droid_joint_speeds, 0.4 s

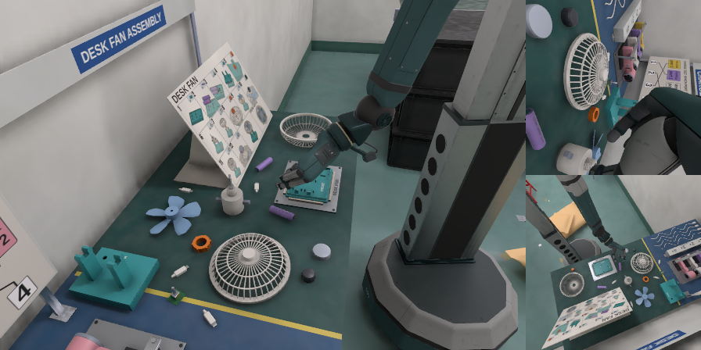R joints 76 94 69 -41 -62, 195 -645 124, -39 -64 -66, 85 -52 0, 19, tips 15 23 124, 15 71 126, 6 44 75. Torso joints 981. Base. Camera 778 -685 608, -78 -2 -63, 1 100 -4

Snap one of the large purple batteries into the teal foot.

[0.00, -0.02, 0.03, 0.00, 0.00, 0.80, 0.000, 0.000, 0.000, 0.000, 0.000, 0.000, 0.000, 0.000, 0.000, -0.054, 0.000, 0.000, 0.000]
